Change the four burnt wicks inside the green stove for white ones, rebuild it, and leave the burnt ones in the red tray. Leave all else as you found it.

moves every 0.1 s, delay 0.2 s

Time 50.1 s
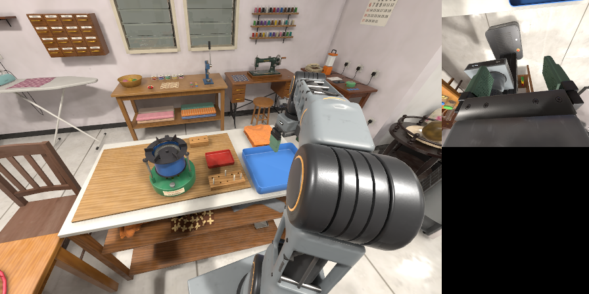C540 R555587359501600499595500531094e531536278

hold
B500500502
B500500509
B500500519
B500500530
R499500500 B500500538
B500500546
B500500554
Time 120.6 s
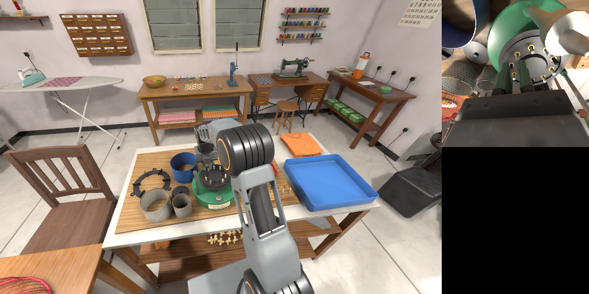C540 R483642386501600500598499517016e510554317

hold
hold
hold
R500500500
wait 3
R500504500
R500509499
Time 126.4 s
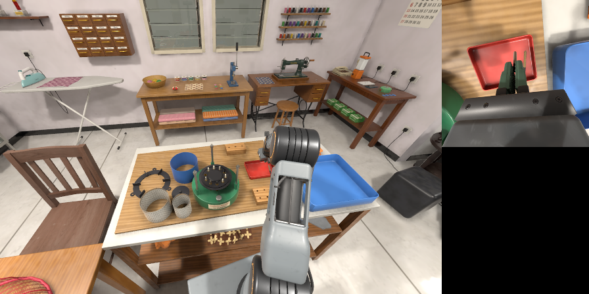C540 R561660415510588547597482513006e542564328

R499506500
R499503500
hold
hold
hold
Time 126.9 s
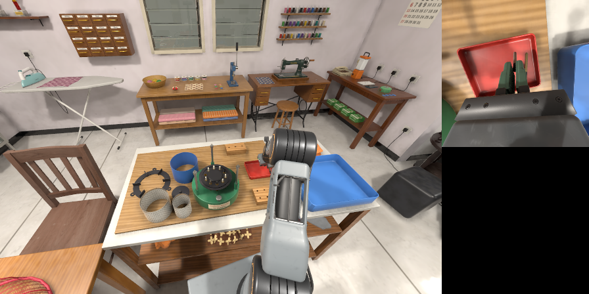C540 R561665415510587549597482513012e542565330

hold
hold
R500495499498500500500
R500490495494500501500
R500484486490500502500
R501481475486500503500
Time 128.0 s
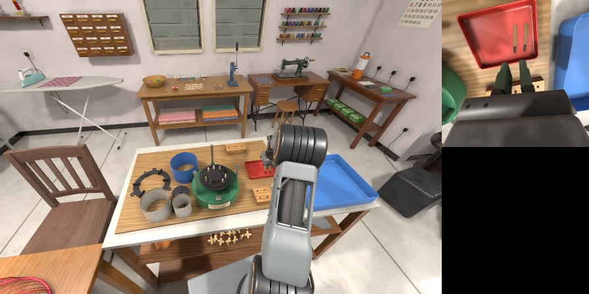C540 R561656400506596527598490516018e542557322

R502501459487500503500
R501505472488500503500
R500506485490500502500
R500504495494500501500
hold
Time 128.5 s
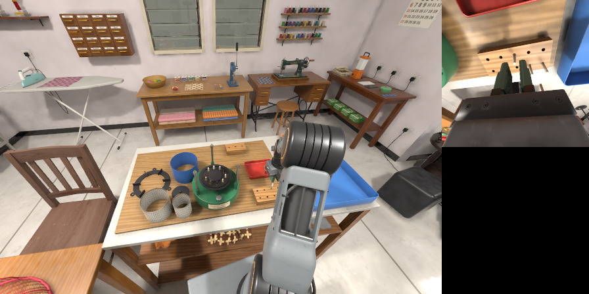C540 R562655378501600505598498518018e542551314

hold
hold
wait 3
R500504499
R500508499
R499513499
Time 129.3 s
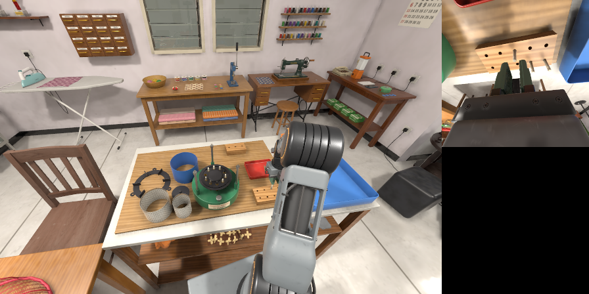C540 R562656376500600500598500518018e543552315

R499516500500501499500
R500514500
R500509500500500500500
R500505499
hold
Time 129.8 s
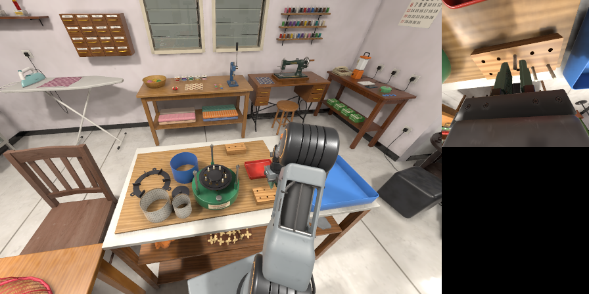C540 R562663376501600500599499517018e543554318

R500500500
R500499501500500500482
R500500501
hold
hold
hold
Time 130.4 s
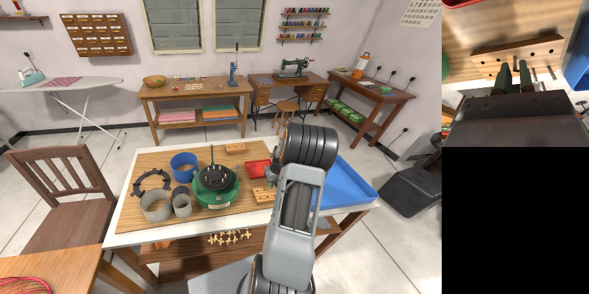C540 R562664376501600500599499517018e544555319

hold
hold
hold
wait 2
R500495500
R500488500
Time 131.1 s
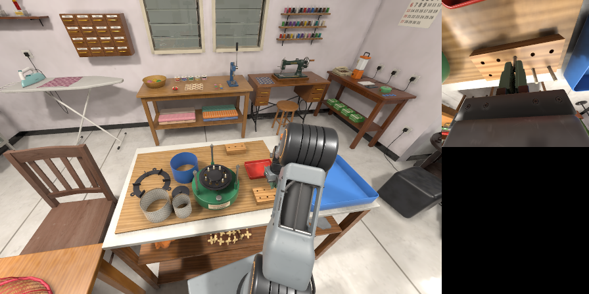C540 R562664376501600500599499517006e544555319

R500481499
R500477500
R500479500
R500484500
R500492500
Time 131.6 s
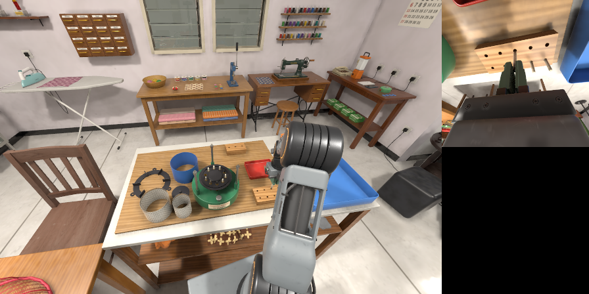C540 R562656376501600500599499517006e543552315

hold
hold
hold
R499494500
R496486501
R486476504
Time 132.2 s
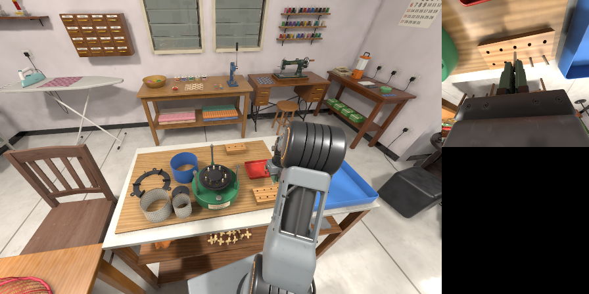C540 R562652376501600499599499517006e542550313

R475470507
R463471511
R454476513
R448482514
R447486513
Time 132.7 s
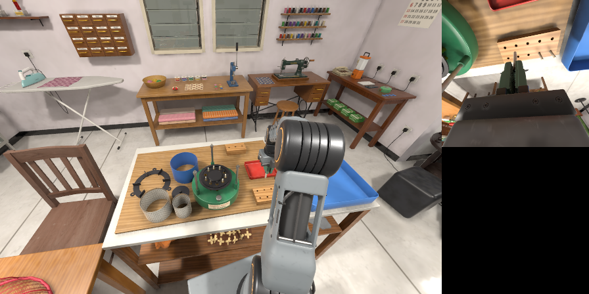C540 R550640380501600500599499517006e537546309

R446488510
R445488507
R445487504
R445487501
R445488497
